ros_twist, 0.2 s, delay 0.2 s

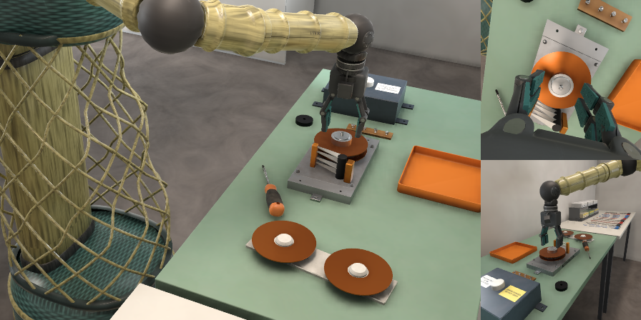R 785 -1 924, 0 1 -100, 99 10 1, 68. Camera 1088 -1362 1701, -32 78 -54, 92 40 3

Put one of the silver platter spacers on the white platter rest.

twist: {linear: {x: 0.002, y: -0.003, z: -0.063}, angular: {x: -0.02, y: 0.02, z: 0.00}}
gripper: {position: 0.064}
